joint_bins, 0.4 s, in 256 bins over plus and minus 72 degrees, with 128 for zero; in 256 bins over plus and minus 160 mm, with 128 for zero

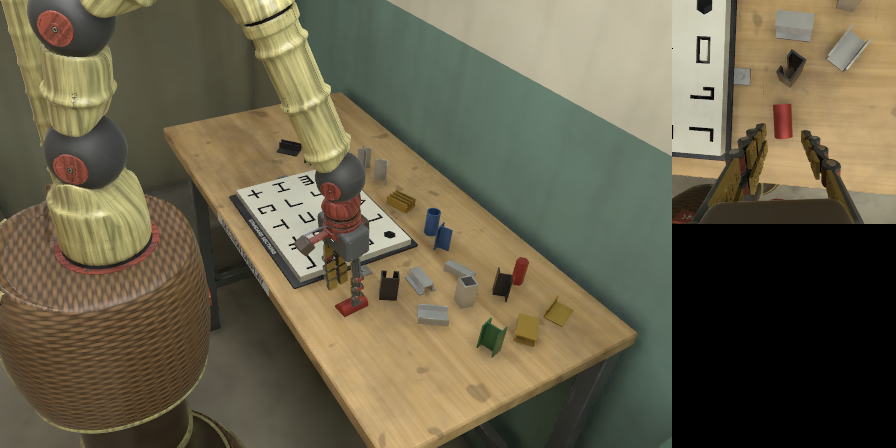R joints 27 7 38 112 20 20 -60, 441 -171 67, 13 7 -99, 24 -97 -4, 49. Torso joints 270. Base. Camera 70 -939 876, 32 72 -61, 93 -37 4

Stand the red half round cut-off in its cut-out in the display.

127 129 129 127 130 126 127 96 128 128 128 128
